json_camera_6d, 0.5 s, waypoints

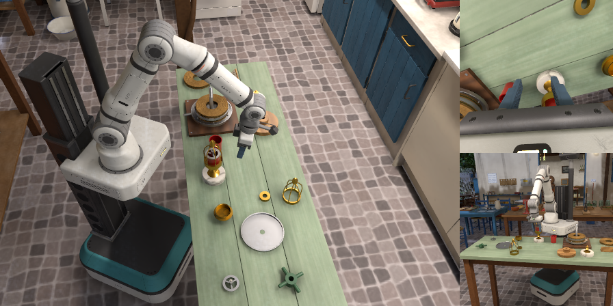R 41 -15 1449, -18 60 78, -13 77 -63, 49. Base. Camera 1239, 1 -64 -77
{"arm": {"position": [0.041, -0.015, 1.449], "rotation": [0.975, 0.214, 0.060, -0.131, 0.769, -0.626], "gripper": 0.049}, "base": [0.000, 0.000, 0.000]}

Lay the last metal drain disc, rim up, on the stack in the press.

{"arm": {"position": [0.112, 0.160, 1.392], "rotation": [0.991, 0.116, -0.065, -0.131, 0.764, -0.632], "gripper": 0.049}, "base": [0.000, 0.000, 0.000]}
